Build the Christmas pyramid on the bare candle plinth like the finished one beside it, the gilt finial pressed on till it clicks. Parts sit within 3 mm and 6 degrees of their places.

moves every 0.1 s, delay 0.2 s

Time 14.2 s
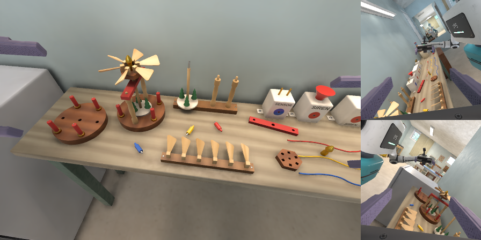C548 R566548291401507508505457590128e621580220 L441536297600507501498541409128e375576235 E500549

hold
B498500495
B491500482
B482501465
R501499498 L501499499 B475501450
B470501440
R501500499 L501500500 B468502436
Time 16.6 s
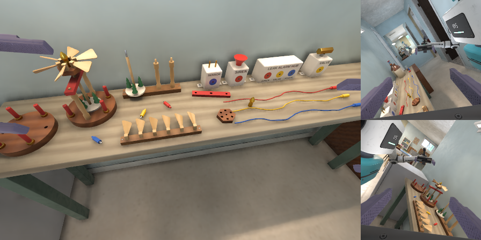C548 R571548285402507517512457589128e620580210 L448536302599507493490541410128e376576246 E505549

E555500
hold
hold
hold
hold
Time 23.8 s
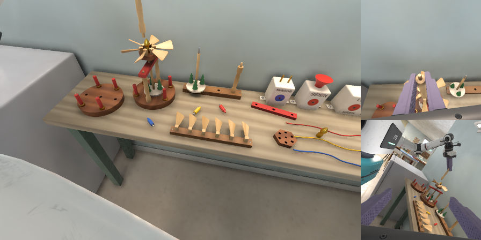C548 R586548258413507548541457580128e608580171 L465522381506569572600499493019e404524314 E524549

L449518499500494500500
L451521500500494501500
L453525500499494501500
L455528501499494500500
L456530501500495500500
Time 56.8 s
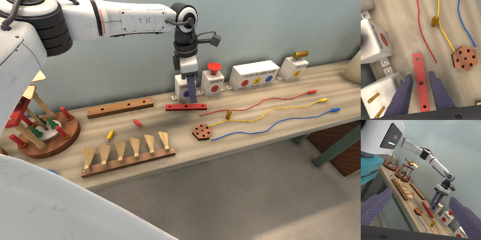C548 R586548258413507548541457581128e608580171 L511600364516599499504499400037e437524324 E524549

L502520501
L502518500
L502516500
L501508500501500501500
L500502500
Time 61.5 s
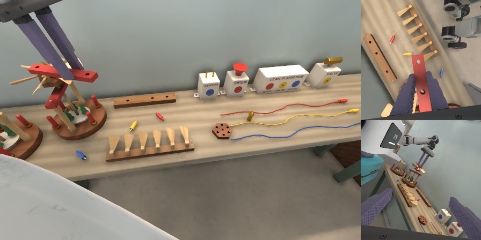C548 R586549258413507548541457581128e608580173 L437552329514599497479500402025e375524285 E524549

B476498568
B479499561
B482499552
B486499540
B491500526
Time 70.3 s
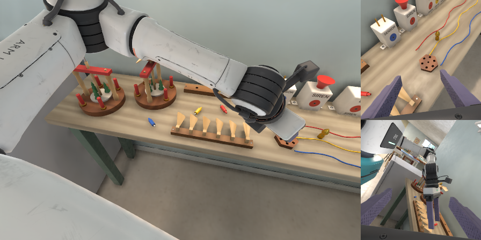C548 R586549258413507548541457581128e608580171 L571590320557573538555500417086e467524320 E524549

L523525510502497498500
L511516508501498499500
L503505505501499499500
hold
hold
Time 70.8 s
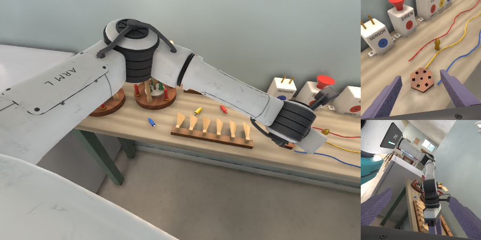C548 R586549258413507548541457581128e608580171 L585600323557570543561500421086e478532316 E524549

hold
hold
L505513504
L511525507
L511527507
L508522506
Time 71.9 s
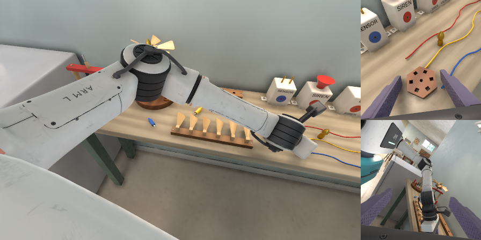C548 R586549258413507548541457581128e608580171 L590612326557569544561500421086e482541313 E524549

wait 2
L500499500500500500460
L500499500500500500460
L500500500500500500460
L500500500
L500500500500500500460
L500500500500500500460
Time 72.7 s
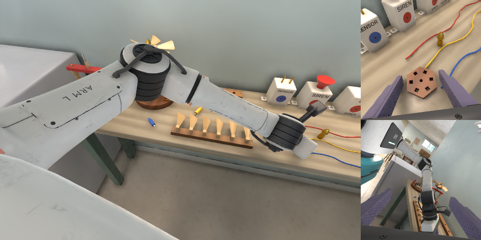C548 R586549258413507548541457581128e608580171 L590612326557569544561500421069e482541313 E524549

L499498500500500500490
L496486501500499500490
L490472503500498500490e493480506
Re500500500 L476466505500497500500e480473512
L463466507500496500500e469473515
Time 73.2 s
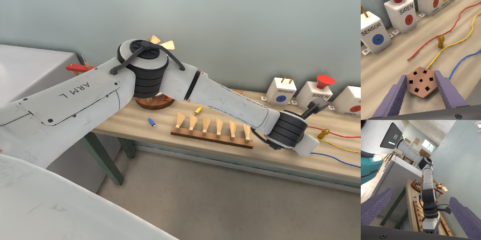C548 R586549258413507548541457581128e608580171 L589607327557569544562500421061e481539314 E524549

L456469509500496500500
L452474510500495501500
L450477511500494501500
L449478511500494501500e458481507
L449479511500494501500e455482505
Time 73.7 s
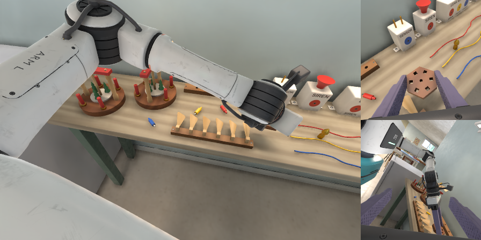C548 R586549258413507548541457580128e608580171 L564589332553569549568500427061e459525322 E524549

L448481511499494500500e453487502
L448481511499493500500e453488499
L447482511500493501500e452489496
L447483511500493501500e453491492
L447483511500493501500e451493489
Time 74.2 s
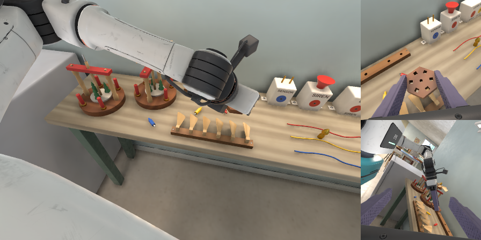C548 R586549258413507548541457580128e608580171 L539579337548569554575499434061e439518323 E524549

L447483511500493501500e450496486
L447483511500493500500e451499482
L446484511500493500500e451500477
L446485511500493501500
L447485511499492501500
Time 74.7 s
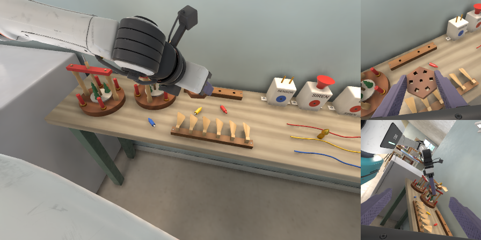C548 R586549258413507548541457580128e608580171 L507569343540569561584500445061e406515313 E524549

L447485511499492501500
L447485511500493500500
L447485511501493500500
L446485512500493501500
L446486511500493501500
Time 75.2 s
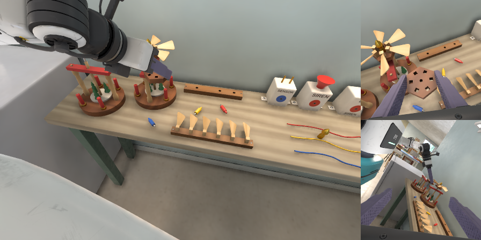C548 R586549258413507548541457580128e608580171 L477560349531569565590499457061e382524296 E524549

L446487511500493500500
L447487511500494500500
L446488511500494501500
L446490511500494501500e490521474
L446491511500494500500e492521476
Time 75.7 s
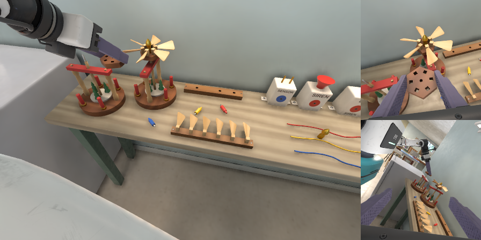C548 R586549258413507548541457580128e608580171 L448553355523569568595500468061e370535277 E524549

L446494511500495500500e495519479
L447500510500495501500
L453507509500495501500
L468515506
L483520503501498500500
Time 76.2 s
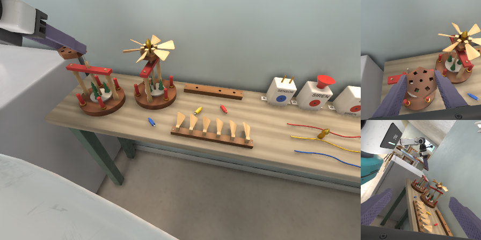C548 R586548258413507548541457581128e608580171 L422551360518570569597500476061e368544267 E524549

L494514501
hold
hold
hold
L500500500
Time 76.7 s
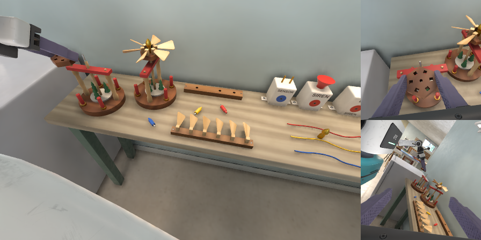C548 R586548258413507548541457580128e608580171 L415557361516569571598500478061e367548260 E524549

hold
L502500507
L504500518
L506500526
L507500528
L506502526
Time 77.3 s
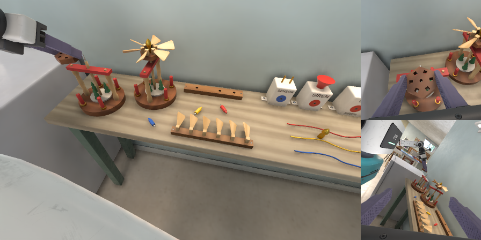C548 R586548258413507548541457580128e608580171 L416557367516569570598500478061e367545263 E524549

L504505522
L503506514
L502506506
L501506501500500500500
L500506500
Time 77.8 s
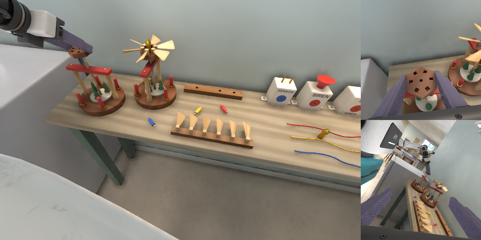C548 R586548258413507548541457581128e608580171 L419559378516569570598500478061e368539272 E524549

L499505500
hold
hold
hold
L500505500e500503499
L500510500e500505498
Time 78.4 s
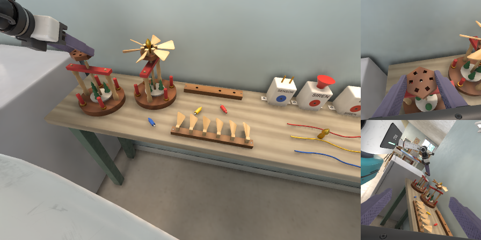C548 R586548258413507548541457581128e608580171 L418562378516569570598500478061e368539271 E524549

L500511500
L500511499
L500507499
hold
L500502500
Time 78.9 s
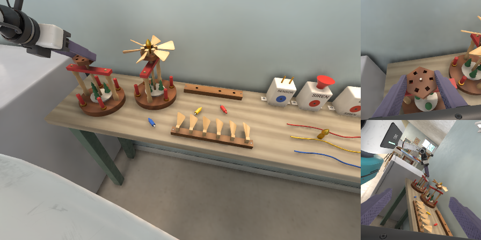C548 R586549258413507548541457580128e608580171 L419567378516569570598500478061e368541270 E524549

hold
L500502500500500500513
hold
hold
L500502500499500500500
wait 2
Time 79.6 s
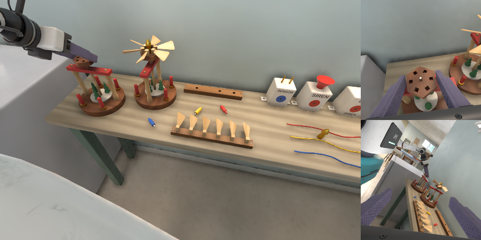C548 R586549258413507548541457581128e608580171 L419567378516569570598500478074e368541270 E524549

hold
hold
hold
L500486496
L502473490
L511474482499500500500
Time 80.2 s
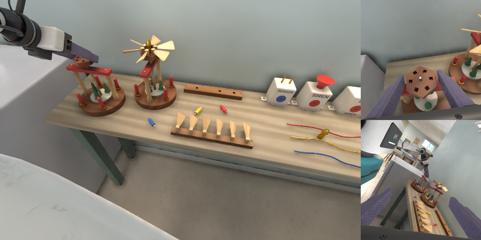C548 R586549258413507548541457581128e608580171 L419565377516569570598500478074e368541270 E524549

L522483477498500501494
L534495475498500501500
L543506474497500501484
L547513476497500501500
L548516478497500500491
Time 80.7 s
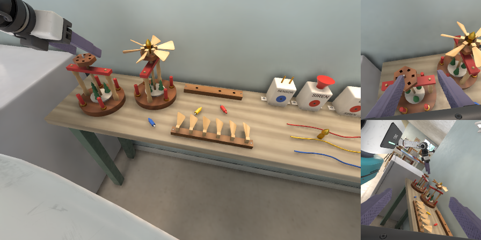C548 R586549258413507548541457581128e608580171 L430558366515571569598500478064e369539272 E524549

L548519480496500500500
L547520481496500500490
L547522481496500500500e522478534
L546523481497501500491
L545522482497501501500
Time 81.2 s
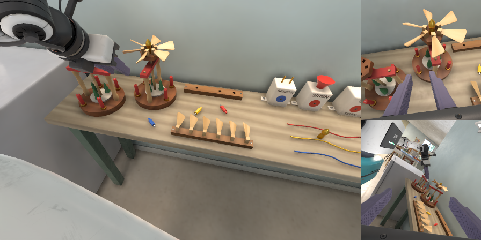C548 R586549258413507548541457581128e608580171 L456567355514576564598500479039e375530287 E524549

L545525480496500501500
L544526480496500500500
L542528479497500500500
L539531479497500500500e549496530
L536535479497500500497e548502526
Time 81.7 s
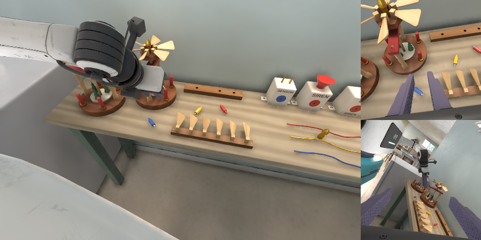C548 R586549258413507548541457581128e608580171 L483583343513580559598501479030e401519311 E524549

L528538485e539511520
L519540491498501500500e530517513
L511534498e517516507
L504525504
L501513504
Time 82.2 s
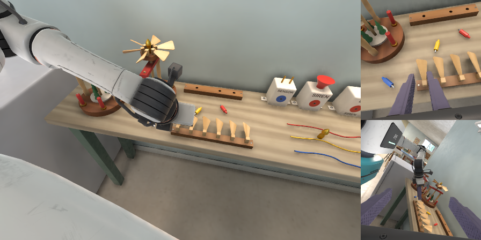C548 R586549258413507548541457581128e608580171 L496601336512582556598501478027e419523321 E524549

hold
L500500500
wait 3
L501499500
L502498500501500499474
hold
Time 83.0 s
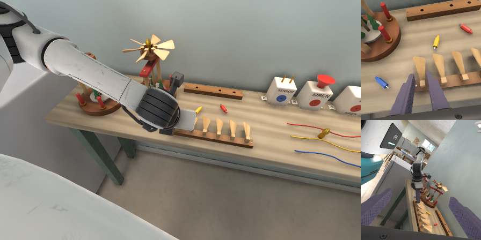C548 R586548258413507548541457581128e608580171 L497605337513582556598500478027e421526321 E524549

hold
hold
hold
hold
L500498499
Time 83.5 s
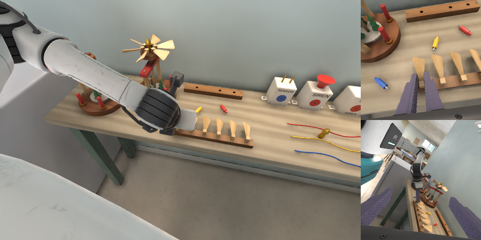C548 R586548258413507548541457581128e608580171 L497605337513581557598499478012e421526322 E524549

L500487499
L500474500
L498461501500502501500e488478494
L496453502500504501500e481473490
L492449504499505500500
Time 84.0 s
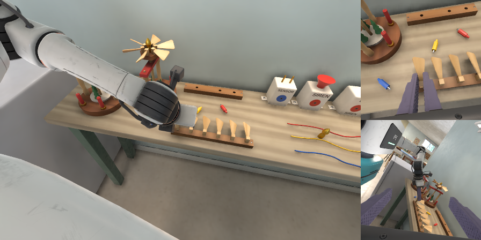C548 R586548258413507548541457580128e608580171 L497597337513581556597500477011e418521320 E524549

L487449507499506500500
L481451511500506500500
L475454514500506500500
L471458517500507501500
L468463520500507501500
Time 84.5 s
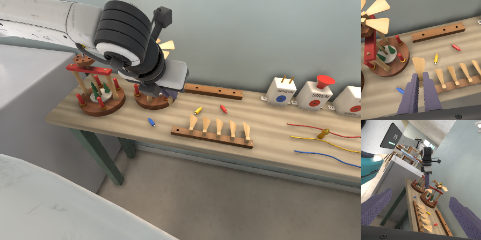C548 R586549258413507548541457581128e608580171 L490570341519582554594499467011e400514309 E524549

L465467522499507501500
L462470524499508501500e473510477
L461473525500508501500e479509480
L460475526500508500500e483510483
L459478527500507501500e487509487
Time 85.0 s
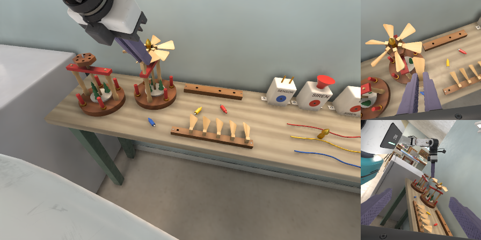C548 R586549258413507548541457580128e608580171 L471551352526583550589499454011e384519297 E524549

L459481528501507501500e491507490
L458486529501507501500
L457489530500507501500
L456495530500507501500
L457503530500506501500
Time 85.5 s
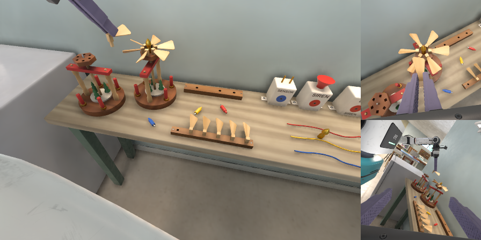C548 R586548258413507548541457580128e608580171 L448540368533583545581499442011e379522292 E524549

L460514527501505501500
L467525523501504501500
L479532515500503501500
L490531506500502501500
L497519501
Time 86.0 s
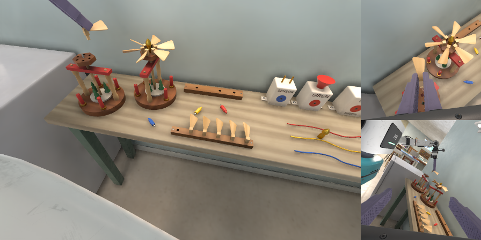C548 R586548258413507548541457580128e608580171 L427547382537583541575499434011e379526291 E524549

L500507500
hold
hold
hold
L500499500
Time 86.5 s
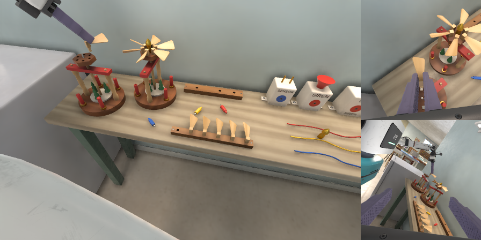C548 R586548258413507548541457581128e608580171 L426554383537584541574500433011e377527290 E524549

L498502500500501500500
L495506500498501501500
L494509500498501502500
L498508500
L500506500
L500505500
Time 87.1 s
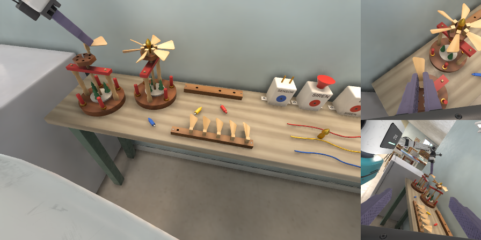C548 R586548258413507548541457581128e608580171 L424557383536585539573500432011e378527290 E524549

L499504500
hold
L500500500
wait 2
L500502500
L500505500
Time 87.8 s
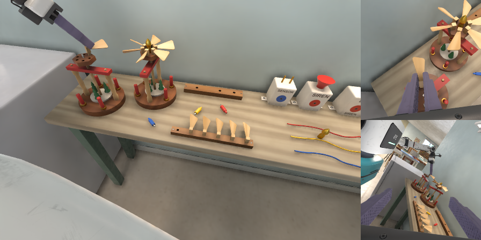C548 R586548258413507548541457581128e608580171 L424559383536585539573500432011e377528290 E524549

L500507500
L500506500
hold
hold
L500501500
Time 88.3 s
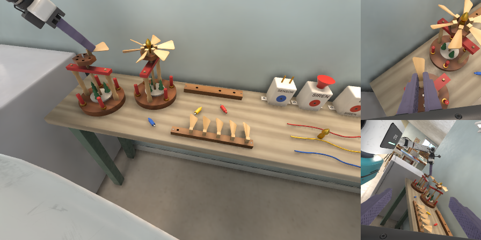C548 R586548258413507548541457581128e608580171 L424561383536585539573500432011e377528289 E524549

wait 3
L499501501500496500500
L498501502500492500500
L497501502500489500500
L497501503500486500500
L496501503500485500500
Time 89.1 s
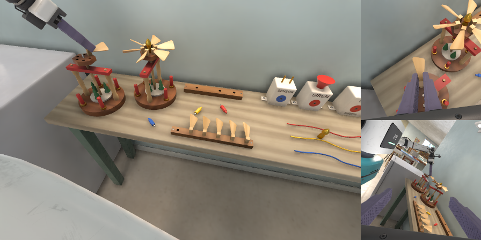C548 R586548258413507548541457580128e608580171 L424561383533585541578500438011e376529289 E524549

L496501503500485500500
L495501502500484500500
L495501502500484500500
L495501502500485500500
L495501502500485500500
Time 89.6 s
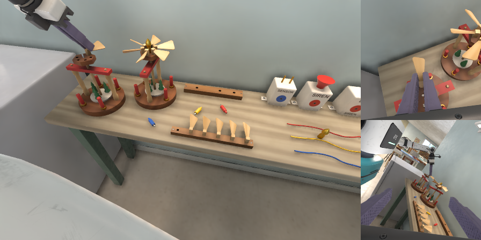C548 R586548258413507548541457580128e608580171 L422561384520585549593500463011e376529288 E524549

L495501501500485500500
L496501501500485500500
L496501501500484500500e504494504
L495501500500484500500
L495501500500485500500
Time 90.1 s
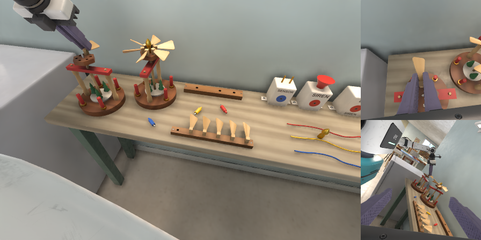C548 R586548258413507548541457580128e608580171 L419561385505585553600500491011e377528290 E524549

L495501500499485500500
L495501500499485500500
L496501500500486500500
L497501499500489500500
L497501499500491500500
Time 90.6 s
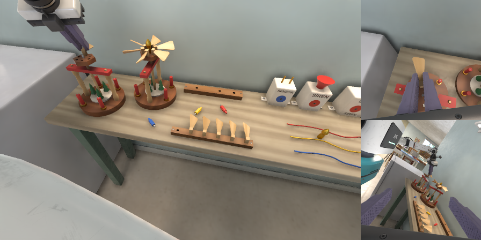C548 R586549258413507548541457581128e608580171 L416562385491585552599500517011e379526292 E524549

hold
hold
hold
L500501500500500500510
L500501500500500500506
hold
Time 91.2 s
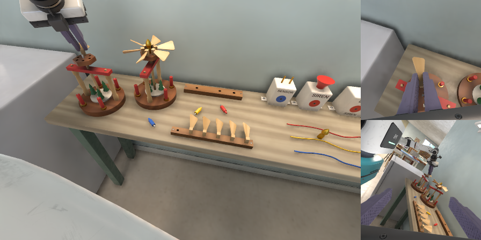C548 R586549258413507548541457580128e608580171 L415562385484585551595500530011e381525294 E524549

hold
hold
hold
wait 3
L502487495
L506476488500501501500
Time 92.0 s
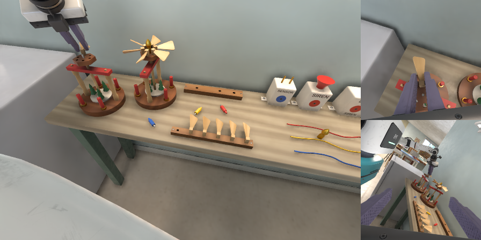C548 R586549258413507548541457581128e608580171 L415562384484585551595500530017e381525294 E524549

L516479481500503501500
L525490475500504500500
L533502471501504500500
L540511470501505500503e500496499
L544517471501507500500e503497503
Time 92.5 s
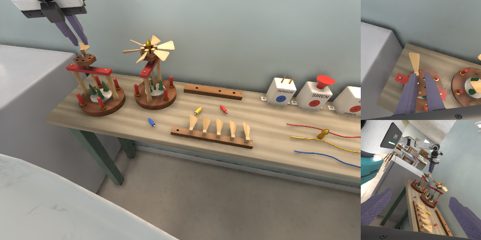C548 R586549258413507548541457581128e608580171 L422554377486585551596500527017e380524294 E524549

L545519472501507500505e506497507
L545521473501508500500
L546520473501508500500
L546520474501508500500
L546520475501508500503
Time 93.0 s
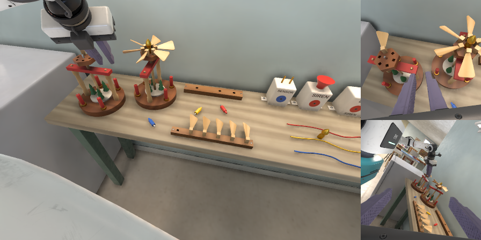C548 R586549258413507548541457581128e608580171 L445562361492582556599500515022e383523296 E524549

L546520475501509500500e523489520
L546520476502509499500
L546520477502508499500
L547522477501508500500
L547523478501508500500
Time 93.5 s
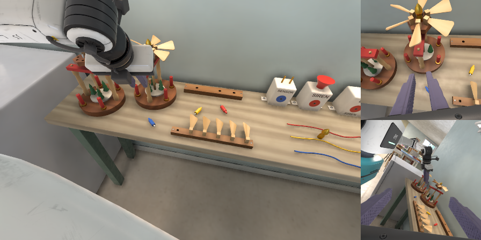C548 R586549258413507548541457581128e608580171 L473574346501580560600500498025e400518310 E524549

L546524479501508499503e548500521
L544528481501507499500e550503518
L542531484501506499500
L535536491501506499500
L526538498501505499500
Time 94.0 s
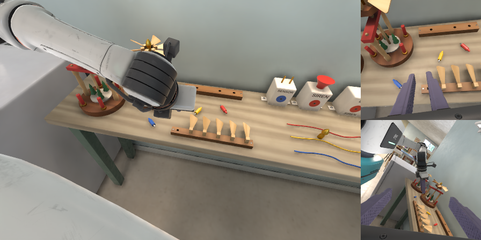C548 R586549258413507548541457581128e608580171 L496587335509579561599501485025e422518320 E524549

L514534503
L505525506500502500500
L501513504
L500504501
hold
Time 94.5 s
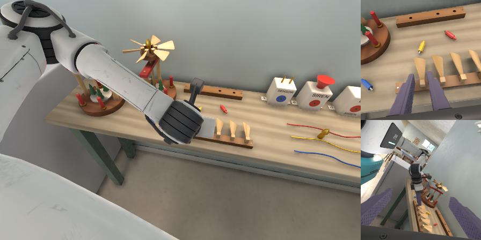C548 R586549258413507548541457581128e608580171 L508605334513578561598501478028e435529324 E524549

hold
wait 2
L500499501
Le500496500
hold
hold
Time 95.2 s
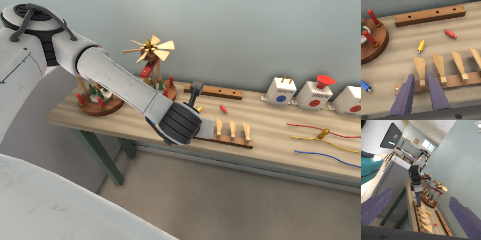C548 R586549258413507548541457581128e608580171 L508605335514578561598500478028e435528324 E524549

hold
L501501499500500499500
L502501499500500499472
hold
hold
